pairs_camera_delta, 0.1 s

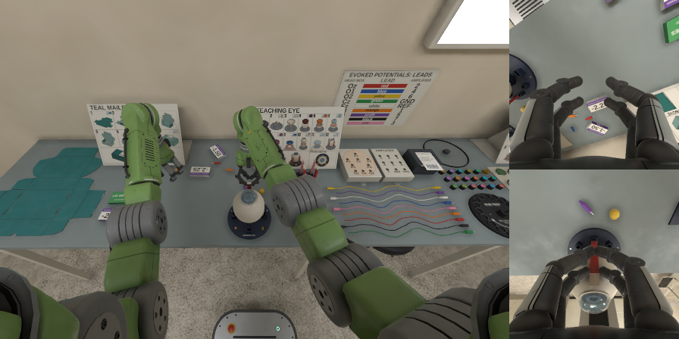R -21 40 788, 0 76 65, 100 0 1, 0, tips 19 -5 146, 18 8 146, -18 14 146, -18 -14 146. L -323 13 761, 0 64 77, -89 -35 29, 33, tips 18 24 147, 18 -25 146, -18 -24 147, -18 25 146. Base. Head 0 50. Camera 785, 0 -64 -77

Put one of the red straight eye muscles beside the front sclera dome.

R: position x=+1 y=+3 z=+3 thumb thumb_x=+0 thumb_y=+3 thumb_z=-2 index index_x=+0 index_y=-4 index_z=-2 middle middle_x=+0 middle_y=-4 middle_z=-2 ring ring_x=+0 ring_y=+4 ring_z=-2 | L: position x=+0 y=+0 z=+0 grip=+1 thumb thumb_x=+0 thumb_y=+0 thumb_z=+0 index index_x=+0 index_y=+0 index_z=+0 middle middle_x=+0 middle_y=-1 middle_z=+0 ring ring_x=+0 ring_y=+0 ring_z=-1 | base forward=+0 left=+0 turn_left=+0.0 | head pan=-0.1 tilt=+0.0
